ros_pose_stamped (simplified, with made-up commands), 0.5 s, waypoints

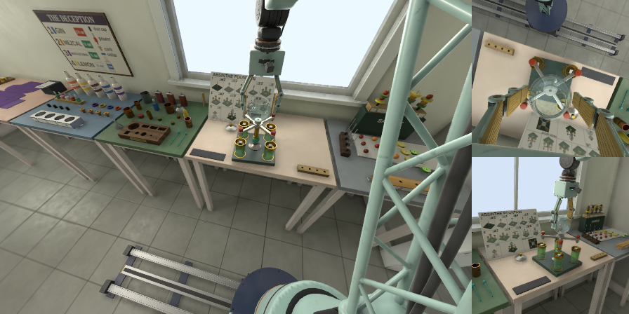R 707 283 263, 0 0 -100, -18 98 0, 122. Base. Camera 56 229 659, 64 16 -75, 25 -97 0
pose: {position: {x: 0.7075, y: 0.2833, z: 0.2633}, orientation: {x: 0.089, y: -0.996, z: 0.001, w: 0.000}}
gripper: {position: 0.1215}
base: {forward: 0.0000, left: 0.0000, turn_left: 0.000}

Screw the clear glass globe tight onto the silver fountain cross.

pose: {position: {x: 0.7075, y: 0.2833, z: 0.2641}, orientation: {x: 0.092, y: -0.996, z: 0.001, w: 0.000}}
gripper: {position: 0.1025}
base: {forward: 0.0001, left: -0.0001, turn_left: 0.000}
